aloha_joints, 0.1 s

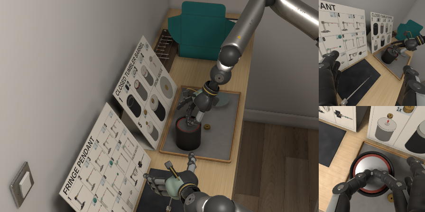R joints 118 16 -124 109 -45 -8 -120, 582 -5 119, 43 21 -88, 50 -87 4, 0, tips 0 -9 144, 23 77 145, 0 8 147, -23 78 145. L joints 4 64 22 104 -68 26 163, 546 360 243, 55 -76 -36, -70 -65 30, 126, tips 0 76 145, 23 -74 147, 0 -74 147, -23 -74 147. Torso joints 690. Base. Camera 273 1233 1249, 25 -73 -64, -95 -30 -3
[0.062, 1.117, 0.385, 1.815, -1.180, 0.450, 2.852, 1.00, 0.000, 0.076, 0.145, 0.023, -0.074, 0.147, 0.000, -0.074, 0.147, -0.023, -0.074, 0.147, 2.060, 0.284, -2.162, 1.898, -0.794, -0.141, -2.091, 0.00, 0.000, -0.009, 0.144, 0.023, 0.077, 0.145, 0.000, 0.008, 0.147, -0.023, 0.078, 0.145, 0.690, 0.000, 0.000, 0.000]

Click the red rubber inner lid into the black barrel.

[0.061, 1.117, 0.388, 1.818, -1.181, 0.450, 2.855, 1.00, 0.000, 0.076, 0.145, 0.023, -0.074, 0.147, 0.000, -0.074, 0.147, -0.023, -0.074, 0.147, 2.068, 0.285, -2.158, 1.898, -0.803, -0.128, -2.090, 0.00, 0.000, 0.005, 0.138, 0.023, 0.077, 0.145, 0.000, -0.017, 0.134, -0.023, 0.078, 0.145, 0.690, 0.000, 0.000, 0.000]
